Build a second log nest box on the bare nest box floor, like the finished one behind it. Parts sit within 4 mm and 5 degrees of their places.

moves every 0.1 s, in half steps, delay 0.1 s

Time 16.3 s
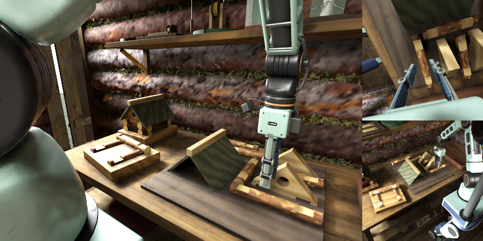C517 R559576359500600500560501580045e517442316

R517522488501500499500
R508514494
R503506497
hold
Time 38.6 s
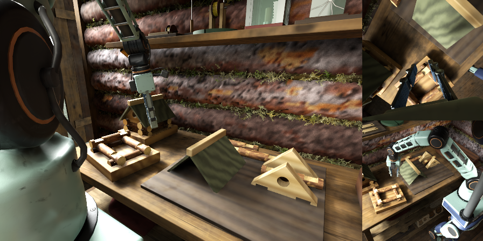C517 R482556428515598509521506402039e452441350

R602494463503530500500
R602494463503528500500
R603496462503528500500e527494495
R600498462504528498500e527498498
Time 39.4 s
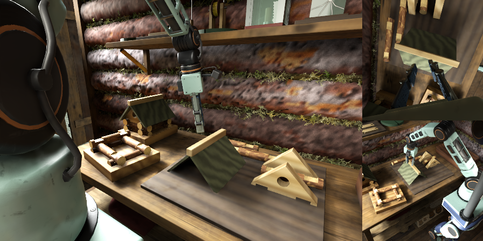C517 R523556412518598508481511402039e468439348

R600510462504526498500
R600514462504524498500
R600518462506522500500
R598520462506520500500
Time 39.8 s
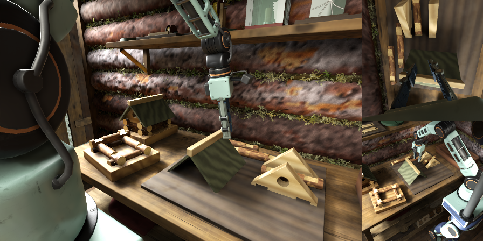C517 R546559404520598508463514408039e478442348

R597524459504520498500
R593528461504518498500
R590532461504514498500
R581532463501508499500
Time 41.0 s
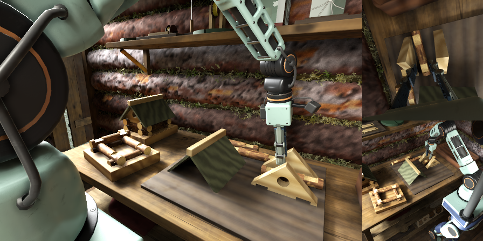C517 R579573388522597508450518415039e502454348

hold
hold
R504518501500500500497
R509536502
R510546504
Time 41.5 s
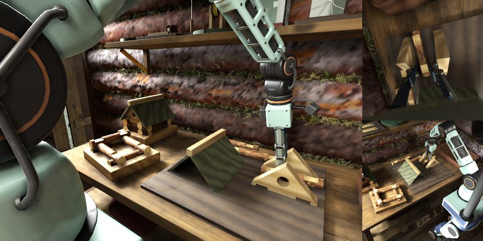C517 R580577388521597508450518415036e503456349

R510542504500502500500
R509536502
R506530503
R504524501
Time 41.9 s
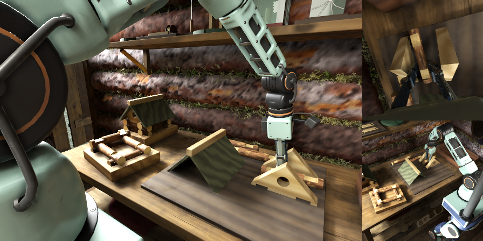C517 R582585389521597507449518416036e506462352

R504520501
R504514501
R501510501
R500506500
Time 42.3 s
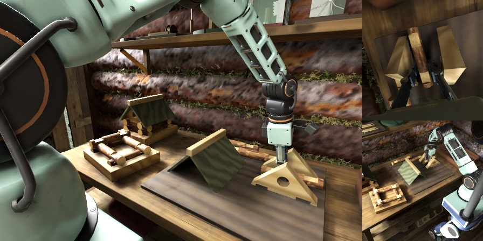C517 R583589390522597508449518416036e508465352

R500504500
hold
R500502500
hold
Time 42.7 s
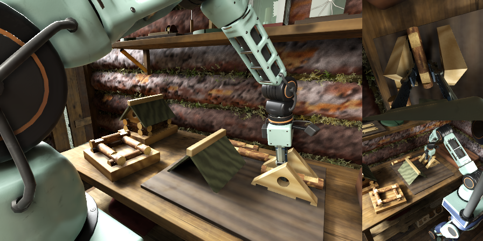C517 R583589390522597508449518416036e508465352

hold
R500500500500500500464
hold
hold
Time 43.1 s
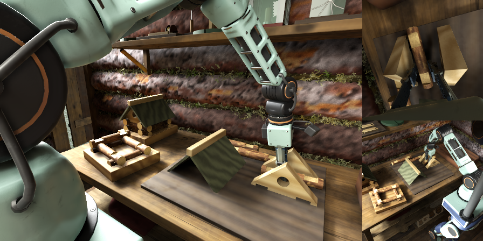C517 R583589390522597508449518416034e508465352

hold
R500496500
R499484501
R493466505
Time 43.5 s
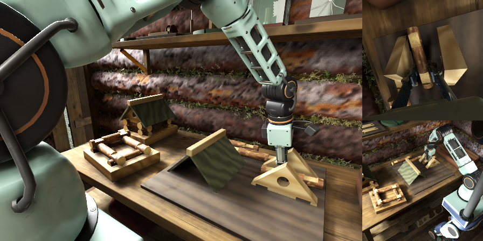C517 R582587390521597508449518416033e507464352

R482448508500498500500
R469436515499498501500
R450430522497494503500
R432432527497490503500
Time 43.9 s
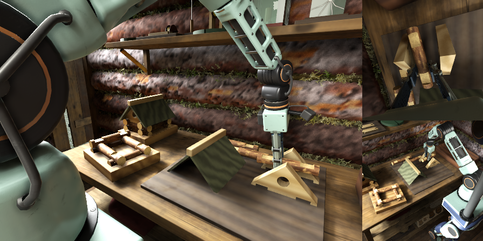C517 R574573394520598508452517414033e500455351

R420434524496486502500
R412440519496482504500
R403448514496476504500
R400456511497472503500
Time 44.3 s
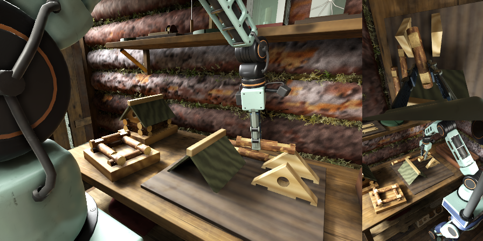C517 R557562397518598508463514408033e487443347

R397464511497468503500
R398474510497464503500
R397482511499462504500
R397486514500462503500
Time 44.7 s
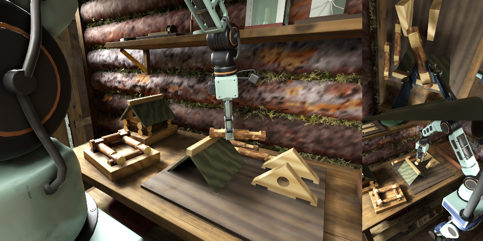C517 R534556400514598511488513402033e478434340

R399490515500462503500
R400496514500464500500
R399498515500464500500
R397500517501462501500
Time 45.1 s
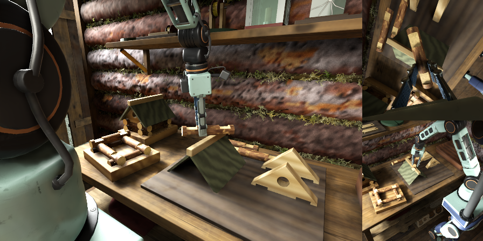C517 R512555403510598515517513402033e470429335

R397504520501462501500
R396508518503462500500
R395512520503464500500
R392516520503464500500
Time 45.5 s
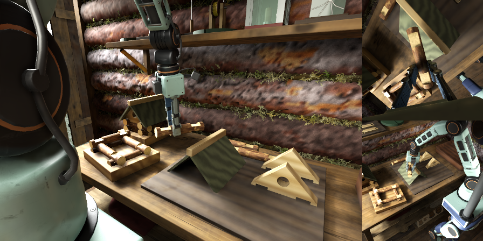C517 R486557408505598519547515413033e465428333

R393520521503466500500
R395524520503468500500
R400526520503472500500
R405528521503478500500
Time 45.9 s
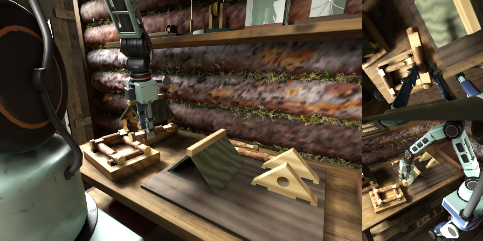C517 R466561412501598521564516425033e459430337

R417528516501486501500
R433526514501492501500
R454524509501496501500
R468522506
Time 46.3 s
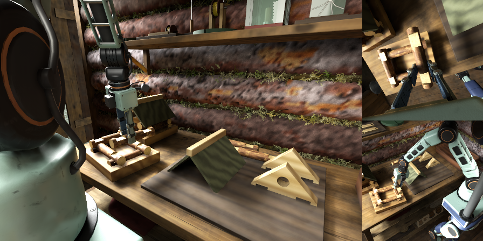C517 R451567415499598522569516430033e452434341

R483516503
R493510502
hold
hold
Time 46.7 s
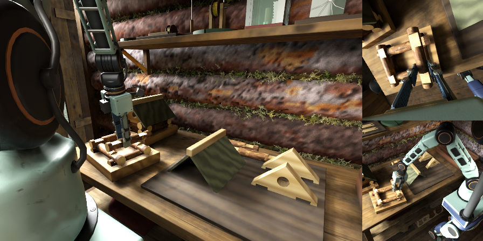C517 R449570416499598522569517430033e451435343

R500500500
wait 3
R500506500
R499514501499500499500
R497516500
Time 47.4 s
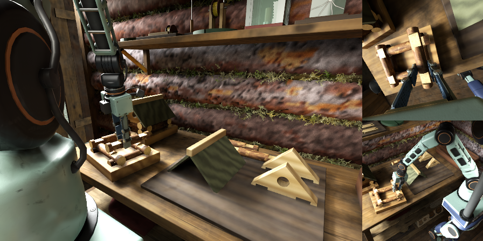C517 R448572416499598521569516430033e451436344

R497516500
R500516500
R500516500
R501516499
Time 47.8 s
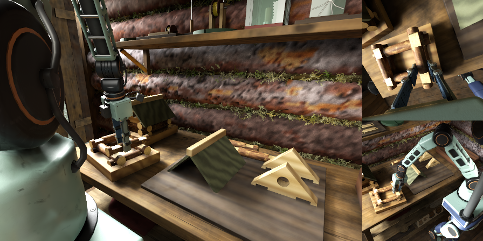C517 R448575416499598521569516430033e450438346

R501514499
R500512500
R500510500
R497510500
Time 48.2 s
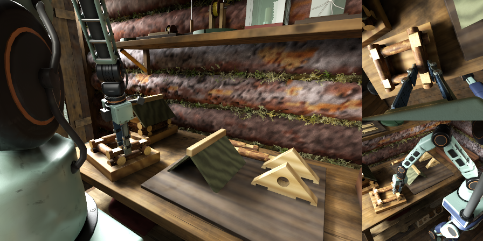C517 R448577416499598522569516430033e450439348

R499510501
R499508501
hold
hold
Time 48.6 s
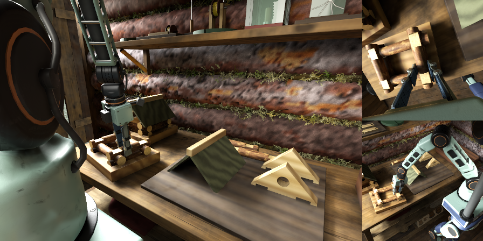C517 R448578416500598522570516430032e450440348

R499504501499500501513
hold
hold
hold
R500496500
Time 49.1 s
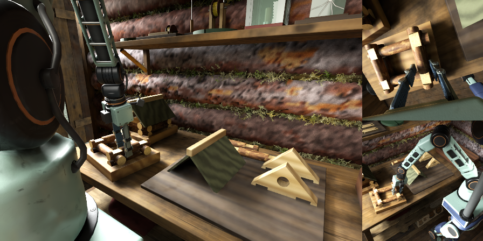C517 R448579416499598521570516430046e450440349

R504482501
R513468501
R527456498500494500500
R542450495500486497500
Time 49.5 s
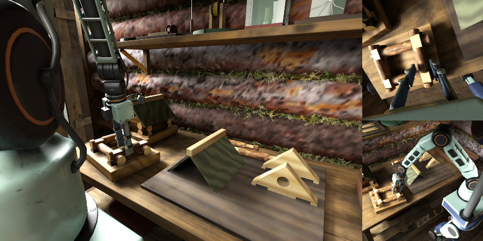C517 R450574416499598521570516430046e453436345

R565450489500476494500
R581456483498468493500
R588464481497464492500
R586470481498464490500
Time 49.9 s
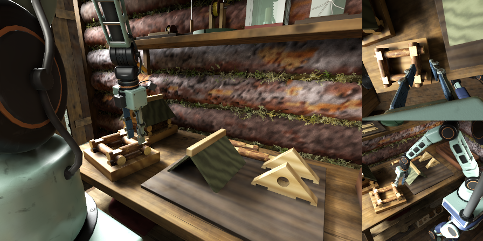C517 R467563413499598520585511448046e464431338

R587472480498462490500
R587474480497462492500
R587478482497464492500
R586482484497464492500
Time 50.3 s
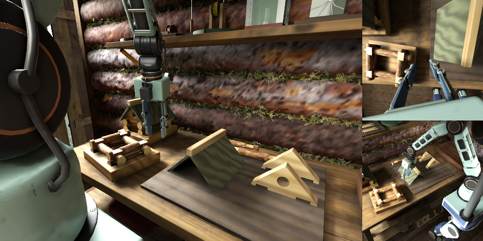C517 R484558409500598519596505471046e474428332

R583484484497462492500
R583488484497462492500
R583490487500464492500
R583494487498464493500
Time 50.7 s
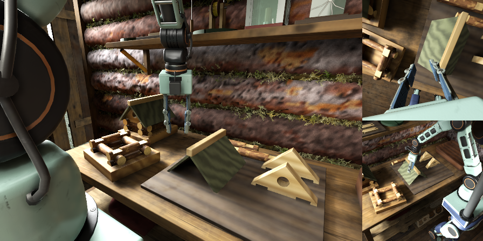C517 R503554405501599517600499499046e484428329

R583500490497464492500
R582506491497462492500
R579510494497462492500
R579516497497464492500
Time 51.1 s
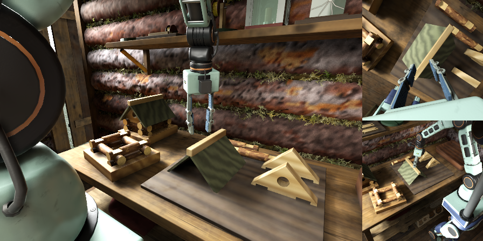C517 R523555402502599515595493531046e494432328

R579526503497464492500
R578536507497464492500
R577544511497464492500
R577552517495464490500
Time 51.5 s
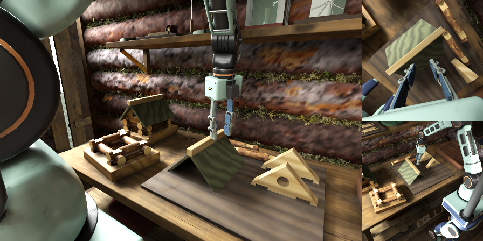C517 R538561403503599513584490553046e505441332

R579558527494464492500
R579558538495466493500
R580552546496470496500
R577542552496476496500
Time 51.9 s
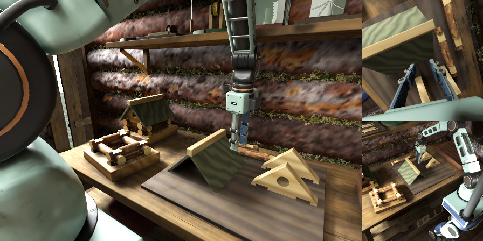C517 R555573410505599509566490574046e517459340

R569528552497486497500
R556514549500492497500
R541504541
R528500531
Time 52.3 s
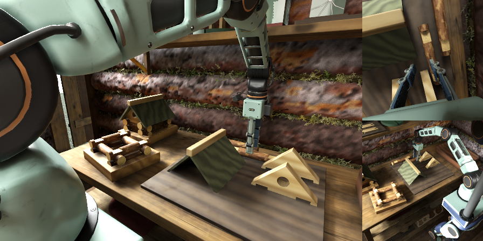C517 R570579420505600507558492581046e521478348

R518500519
R510502510
hold
R500500503
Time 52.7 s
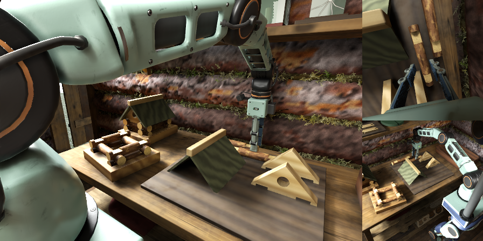C517 R573579424505600508558491581046e521483349

hold
hold
hold
R500508503
R500516503
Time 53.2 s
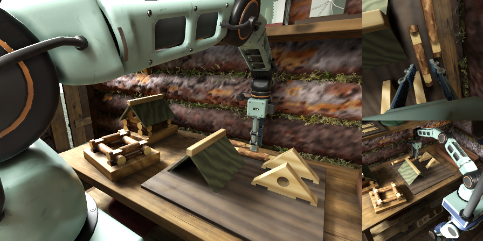C517 R573579424506600508558490581046e521483350

R500522503
R500520503
R500524503
R500528503
